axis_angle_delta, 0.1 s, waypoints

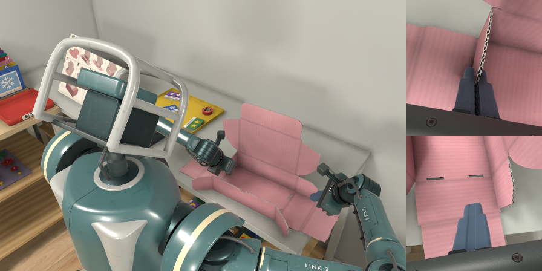R 515 -245 92, 25 61 -75, 92 9 37, 0. L 500 75 34, 60 4 -80, 8 -100 1, 3. Base. Camera -253 -480 882, 60 53 -60, 65 -76 -2

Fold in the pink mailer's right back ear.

right position: 1.9 -1.6 -0.5; rotation: 0.65 -0.73 0.19 4.2
left position: -0.1 0.2 -1.5; rotation: 0.01 0.99 -0.15 1.8; gripper: 0.3
base: 0.0 0.0 0.0
